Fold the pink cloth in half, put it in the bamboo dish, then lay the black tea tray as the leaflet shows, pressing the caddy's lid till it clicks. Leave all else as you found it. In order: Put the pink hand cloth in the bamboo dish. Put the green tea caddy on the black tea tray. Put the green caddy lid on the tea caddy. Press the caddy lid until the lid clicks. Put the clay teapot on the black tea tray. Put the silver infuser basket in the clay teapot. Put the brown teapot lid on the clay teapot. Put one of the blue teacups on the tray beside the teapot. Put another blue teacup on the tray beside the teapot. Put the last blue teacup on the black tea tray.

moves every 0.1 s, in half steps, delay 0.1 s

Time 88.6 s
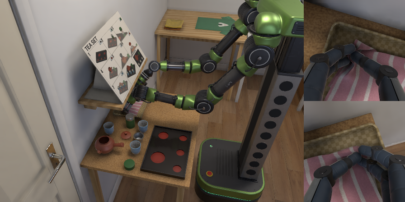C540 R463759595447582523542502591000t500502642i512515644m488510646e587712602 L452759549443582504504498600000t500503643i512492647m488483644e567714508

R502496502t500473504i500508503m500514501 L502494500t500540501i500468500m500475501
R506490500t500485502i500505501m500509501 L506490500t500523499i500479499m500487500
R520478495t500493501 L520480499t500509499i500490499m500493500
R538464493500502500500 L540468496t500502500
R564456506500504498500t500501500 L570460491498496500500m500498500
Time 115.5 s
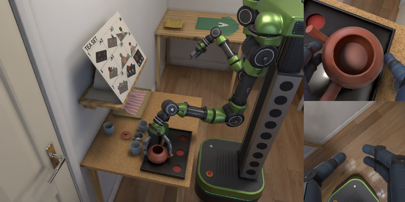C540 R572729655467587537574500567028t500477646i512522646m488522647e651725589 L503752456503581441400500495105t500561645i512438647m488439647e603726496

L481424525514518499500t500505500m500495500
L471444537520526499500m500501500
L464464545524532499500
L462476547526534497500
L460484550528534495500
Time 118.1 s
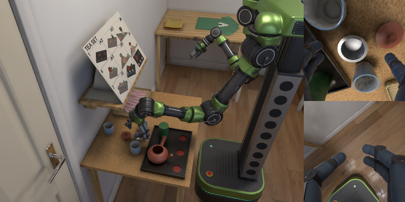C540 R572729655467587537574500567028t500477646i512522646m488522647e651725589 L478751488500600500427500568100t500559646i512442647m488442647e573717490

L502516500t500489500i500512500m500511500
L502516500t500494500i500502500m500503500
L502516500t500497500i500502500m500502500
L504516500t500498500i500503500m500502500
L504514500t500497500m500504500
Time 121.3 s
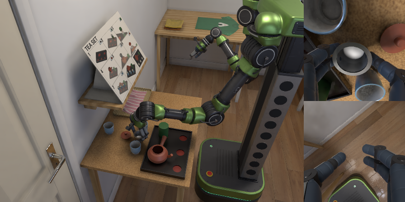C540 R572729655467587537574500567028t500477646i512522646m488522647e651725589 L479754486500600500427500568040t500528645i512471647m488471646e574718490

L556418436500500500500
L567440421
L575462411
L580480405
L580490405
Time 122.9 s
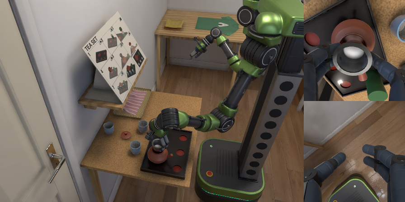C540 R572729655467587537574500567028t500477646i512522646m488522647e651725589 L503739456500600500427500568040t500528645i512471647m488471646e585721481

L502520502
hold
hold
hold
L502502500t500497500i500503500m500503500
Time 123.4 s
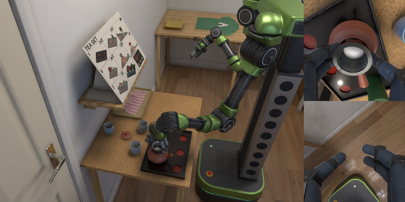C540 R572729655466587537574500567028t500477646i512522646m488522647e651725589 L503743456500600500427500568040t500528645i512471647m488471646e586721482

L502504500t500501500i500501500m500501500
Lt500501500i500498500m500498500
Lt500502500i500497500m500497500
Lt500503500i500495500m500495500
L502504500t500509500i500490500m500490500
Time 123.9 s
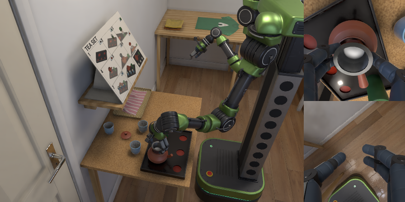C540 R572729655466587537574500567028t500477646i512522646m488522647e651725589 L503744456500600500427500568043t500530645i512471646m488470646e586721482

L502506500t500516500i500481500m500480500
Li500479500m500479500
Li500481500m500481500
L502498500m500493500
L500464502500500502500i500501500m500503500
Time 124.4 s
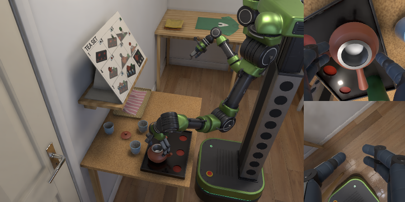C540 R572729655467587537574500567028t500477646i512522646m488522647e651725589 L503745456501600500427501568081t500546645i512449646m488448646e586721482

L496436506498504502500i500506500m500507500
L479440523488514504500
L462464541480524507500i500504500
L446492556474530509500
L440508560472532511500
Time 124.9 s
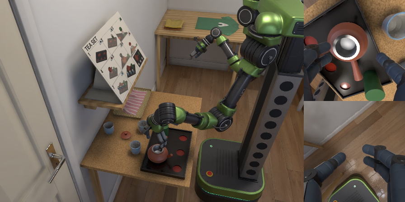C540 R572729655467587537574500567028t500477646i512522646m488522647e651725589 L498736461496600491435505576076t500547645i512453646m488454646e581720483

L440516560474532513500
L442518560475532515500
L444518558475532517500
L444518558477532519500
L444520558479532521500
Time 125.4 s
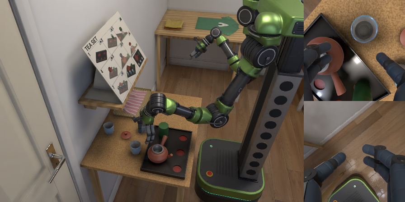C540 R572729655467587537574500567028t500477646i512522646m488522647e651725589 L486739472484596476451514586076t500547645i512454646m488454646e579720488

L444518558479530521500
L444520556481528521500
L444518554481528523500
L446518554483528523500
L446518554485528525500
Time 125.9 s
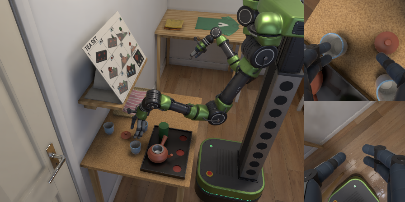C540 R572729655467587537574500567028t500477646i512522646m488522647e651725589 L473744484464587467468522592076t500547645i512454646m488454646e579720493

L448518554487526525500
L450518552489526524500
L458516544491522520500
L465512533493518516500
L479506519496510512500
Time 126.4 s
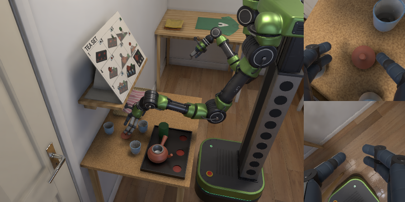C540 R572729655467587537574500567028t500477646i512522646m488522647e651725589 L461747495445577468482526595076t500547645i512454646m488454646e579720496

hold
hold
hold
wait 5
L504504498t500491500i500509500m500509500
L504510498t500488500i500513500m500513500
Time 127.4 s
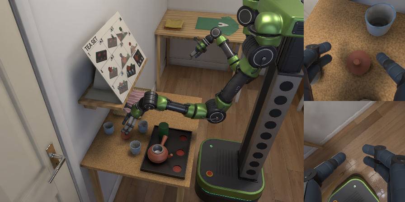C540 R572729655467587537574500567028t500477646i512522646m488522647e651725589 L459748496441574469484527595076t500547645i512454646m488454646e579720497

L504516498t500488500i500513500m500513500
L502520500t500488500i500512500m500512500
L502522500t500488500i500512500m500512500
L502522500t500489500i500511500m500511500
L502522500t500497499i500502500m500502500
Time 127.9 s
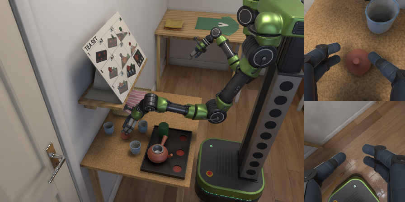C540 R572729655467587537574500567028t500477646i512522646m488522647e651725589 L459752496441574469483527595043t500530645i512470646m488471646e580721497

L502520500t500498500i500502500m500502500
L502518500t500498500m500501500
L502518500t500493499i500505499m500505499
L502516500t500500501i500500501m500500501
L502512500t500496499i500503500m500503500
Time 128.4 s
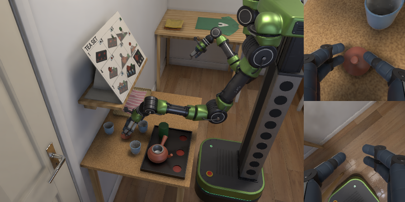C540 R572729655467587537574500567028t500477646i512522646m488522647e651725589 L459756496441574469483527595030t500523645i512476646m488476646e581721497

Lt500501501i500501501m500501501
Li500502500
hold
Lt500501500
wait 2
Lt500494500m500506499
Lm500508498
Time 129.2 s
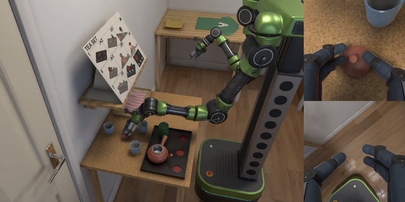C540 R572729655467587537574500567028t500477646i512522646m488522647e651725589 L459758496441574469484527595027t500522645i512478647m488479647e581721497

Lt500494500m500508498
Lt500493499m500508497
Lt500493499m500508497
Lt500493499m500508497
Lt500493499m500508497
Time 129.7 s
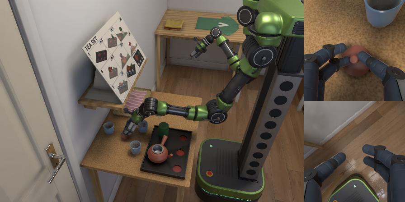C540 R572729655467587537574500567028t500477646i512522646m488522647e651725589 L459758496441574469484527595014t500514645i512478647m488487644e581721497

Lt500492498
hold
hold
L510468494t500494498
L517438485
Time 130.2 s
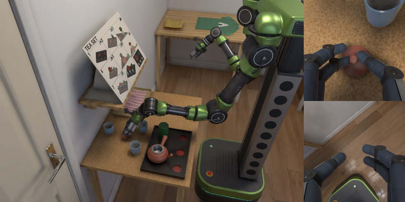C540 R572729655467587537574500567028t500477646i512522646m488522647e651725589 L460757496441574469484527595013t500512646i512478647m488487645e581721497

L533408473
L548394458
L564396444
L576406433
L587432423
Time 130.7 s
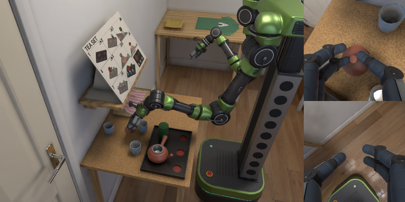C540 R572729655467587537574500567028t500477646i512522646m488522647e651725589 L468739488440574469484526595013t500512646i512478647m488487645e584722495

L597456414
L603480410
L605492408
L607498406
L603502410
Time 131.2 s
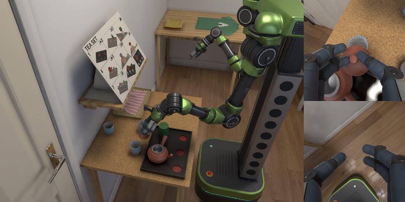C540 R572729655466587537574500567028t500477646i512522646m488522647e651725589 L489731470440574469484526595013t500512646i512478647m488487645e596725492

L587514425
L564524444
L539522467
hold
hold
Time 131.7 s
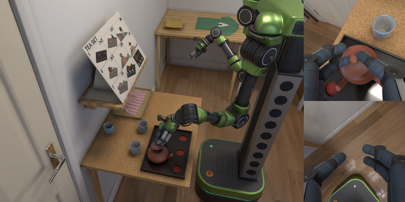C540 R572729655467587537574500567028t500477646i512522646m488522647e651725589 L503735457440574469484526595013t500512646i512478647m488487645e607727494

hold
hold
L504512500
L504524500
L504530500
L504526500
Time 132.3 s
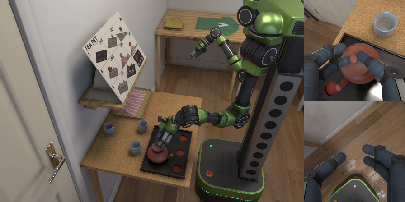C540 R572729655467587537574500567028t500477646i512522646m488522647e651725589 L504737457441574469484527595013t500512646i512478647m488487645e609727494

hold
L502506500
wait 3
L502498500t500496499m500506498
L502496500t500499499m500502499
L502494500t500501500i500499500m500499500
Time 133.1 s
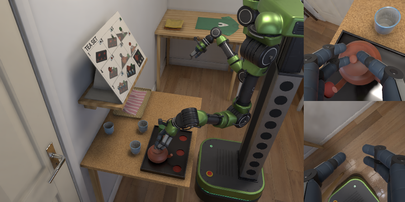C540 R572729655467587537574500567028t500477646i512522646m488522647e651725589 L504740457441574469483527595013t500512646i512478647m488487645e610727495

L502488500t500502500i500497500m500498500
L500468500t500503500i500496500m500497500
L496450502500498498500t500504500i500495500m500496500
L486450505504490492500t500516499i500489500m500487501
L476466509507480484500t500522500i500482500m500479502
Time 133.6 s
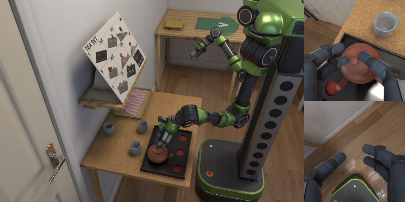C540 R572729655467587537574500567028t500477646i512522646m488522647e651725589 L503735457441575469483527595021t500517646i512474647m488483645e608727494

L468488513509474480500t500527500i500476500m500472502
L466502513511472480500t500520500i500482500m500479501
L466510513513472479500t500512499i500491499
L466512513513470481500i500500499m500496499
L466514513515470481500i500503500
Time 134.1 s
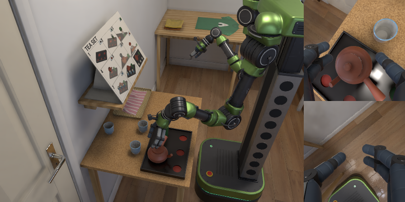C540 R572729655467587537574500567028t500477646i512522646m488522647e651725589 L497734459459585465469523592076t500546646i512451647m488455647e596725490

L464514513517470481500
L464514513517470483500
L464514513519468483500i500501500
L464514513519468485500
L464514513522468487500
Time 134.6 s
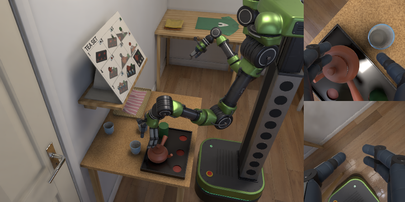C540 R572729655467587537574500567028t500477646i512522646m488522647e651725589 L489738462479593470451517585076t500547645i512454647m488454647e584722487

L466516511522468489500
L464516511524466489500
L464516511524466491500
L464516513526464491500
L464516513526464493500
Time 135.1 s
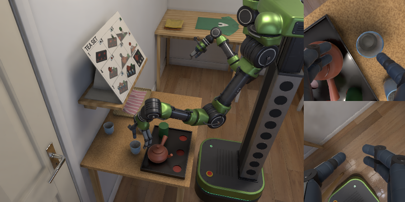C540 R572729655466587537574500567028t500477646i512522646m488522647e651725589 L481742465495599485430508571076t500547645i512454647m488454647e573717485

L466514511526464495500
L470514509522468497500
L476510507518474497500
L486506505
hold
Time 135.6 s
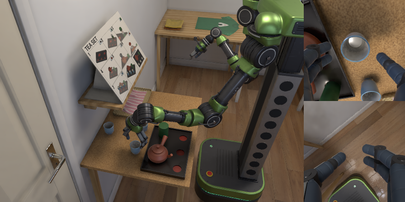C540 R572729655467587537574500567028t500477646i512522646m488522647e651725589 L475745467500600499417501556076t500547645i512454647m488454647e569714483

L500498502502498502500
hold
hold
hold
L502520500t500498500i500501500m500501500
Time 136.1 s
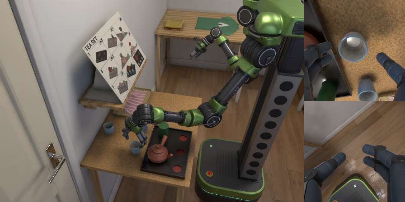C540 R572729655467587537574500567028t500477646i512522646m488522647e651725589 L474745468500600500416500554076t500547645i512454647m488454647e568714483

L502542500t500494500i500504500m500505500
L502554502t500498500i500501500m500501500
L502550502t500493500i500505500m500506500
L502534502t500499500i500502500m500501500
hold
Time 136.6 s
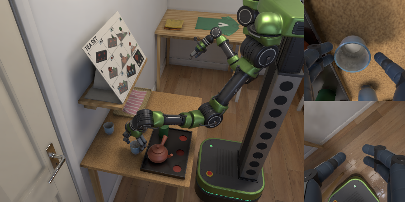C540 R572729655467587537574500567028t500477646i512522646m488522647e651725589 L474754468500600500416500554066t500541645i512458647m488459647e570715483

Lt500502500
hold
hold
Lt500491500i500508500m500508500
Lt500488500i500512500m500512500
Lt500488500i500512500m500512500
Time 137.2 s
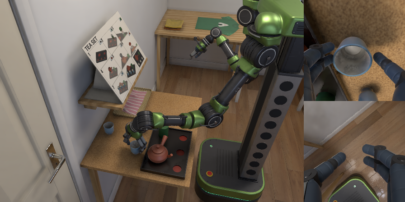C540 R572729655467587537574500567028t500477646i512522646m488522647e651725589 L474755468500600500416500554061t500539645i512461647m488461647e570715483

Lt500497500i500503500m500503500
Lt500498499
Lt500493498i500503499m500505499
Lt500488497i500508498m500509498
L502498500
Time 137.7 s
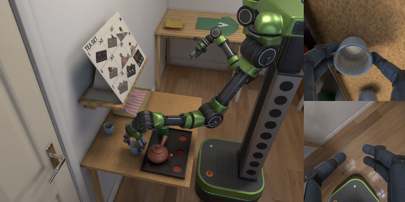C540 R572729655467587537574500567028t500477646i512522646m488522647e651725589 L474755468500600500416500554049t500532645i512467647m488466647e570715483

L508482500t500487498i500511498m500512498
L518452499
L534420499
L554396496
L576392495
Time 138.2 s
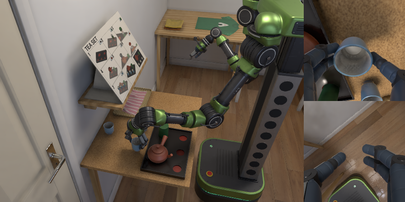C540 R572729655467587537574500567028t500477646i512522646m488522647e651725589 L478747467499600500416499554048t500532645i512467646m488466646e571716483

L596398494
L614420494500500498500
L630446493
L640472493
L644488493
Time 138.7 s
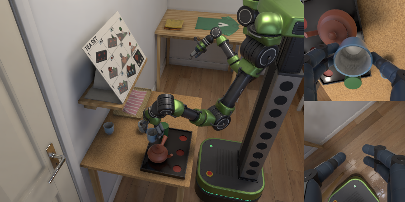C540 R572729655467587537574500567028t500477646i512522646m488522647e651725589 L503729466499600500416499554048t500532645i512467646m488466646e584721484

L644500493
L644508493
L626534493
L594572494
L558598498
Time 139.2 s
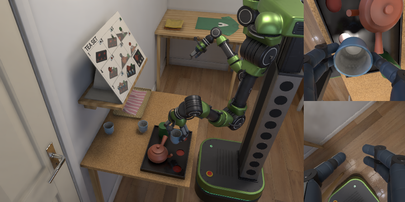C540 R572729655467587537574500567028t500477646i512522646m488522647e651725589 L528732464499600500416499554048t500532645i512467646m488466646e601726490

L530600499
L512578502
L504546500
hold
hold
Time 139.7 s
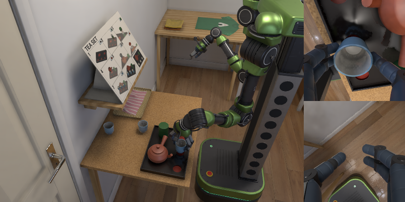C540 R572729655467587537574500567028t500477646i512522646m488522647e651725589 L533749464500600500416500554048t500532645i512467646m488466646e614727497

hold
hold
L502510500
L504520500
L504526500
L504522500
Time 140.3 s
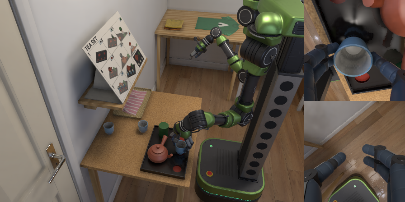C540 R572729655467587537574500567028t500477646i512522646m488522647e651725589 L533752464500600500416500554048t500532645i512467646m488466646e615727498

L502514500
hold
hold
hold
Lt500490498i500507499m500509499
L502496502t500497500i500502500m500503500
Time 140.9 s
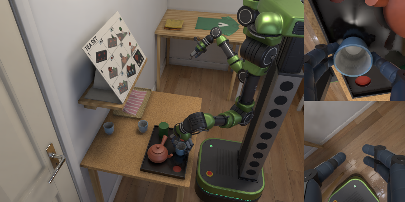C540 R572729655467587537574500567028t500477646i512522646m488522647e651725589 L533754464500600500416500554048t500532645i512467646m488466646e616727498

L502494500t500501500i500499500m500499500
L502488500t500502500i500498500m500498500
L502470500t500503500i500497500m500497500
L498448504t500504500i500496500m500496500
L479428519t500514500i500489500m500489500
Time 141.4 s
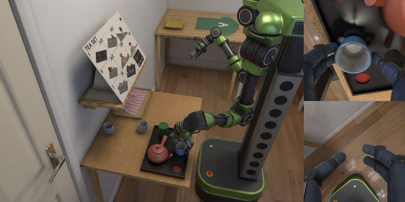C540 R572729655467587537574500567028t500477646i512522646m488522647e651725589 L533751464500600500416500554054t500535645i512465647m488464647e615727498

L457418536t500512500m500491500
L436422554t500508500
L421434569
L411452577
L403468584
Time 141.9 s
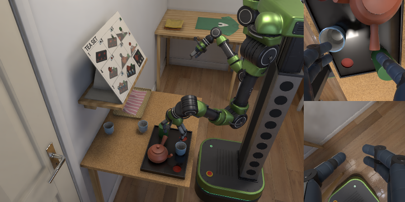C540 R572729655467587537574500567028t500477646i512522646m488522647e651725589 L522736473500600500416500554075t500547645i512455647m488455647e605726493

L401482586
L401494588
L401508586
L403522584
L407540582
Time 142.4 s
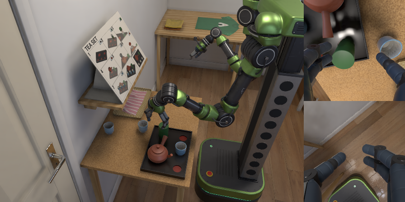C540 R572729655467587537574500567028t500477646i512522646m488522647e651725589 L500734492501600500416501554075t500547645i512454647m488454647e589723493

L415552575
L430554563
L448548546
L469532527
hold
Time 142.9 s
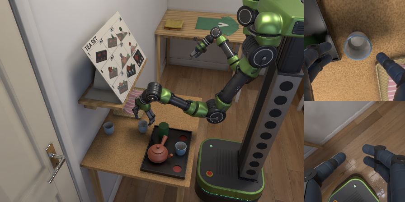C540 R572729655467587537574500567028t500477646i512522646m488522647e651725589 L484744506501600500416501554075t500547646i512454647m488454647e579720496

hold
hold
hold
hold
L502520500t500499500i500501500m500501500
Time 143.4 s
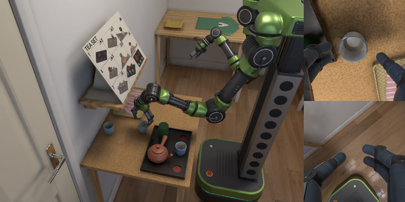C540 R572729655467587537574500567028t500477646i512522646m488522647e651725589 L483745506500600500416500554075t500547646i512454647m488454647e579720497

L502542500t500494500i500505500m500504500
L502554500t500498500i500501500m500501500
L502550498t500493500i500505500m500505500
L502534498t500499500i500501500m500502500
Lt500501500
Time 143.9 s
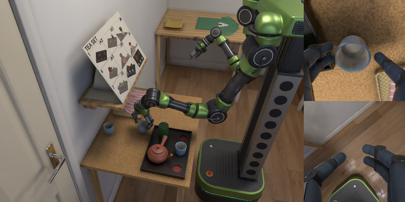C540 R572729655467587537574500567028t500477646i512522646m488522647e651725589 L483754506500600500416500554066t500541646i512458647m488458647e581721497

Lt500502500
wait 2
Lt500496500i500504500m500504500
Lt500488500i500512500m500512500
Lt500488500i500512500m500512500
Lt500488500i500512500m500512500
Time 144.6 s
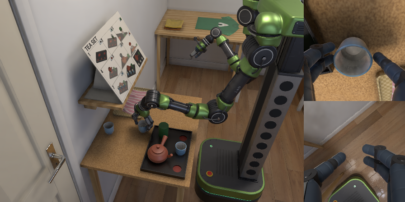C540 R572729655467587537574500567028t500477646i512522646m488522647e651725589 L483755506500600500416500554060t500539646i512462647m488462647e581721497

Lt500500499i500500499m500500499
Lt500495498i500502499m500504498
Lt500490497i500506498m500508498
Lt500488497i500507498m500509498
L502494500t500487497i500510498m500512498
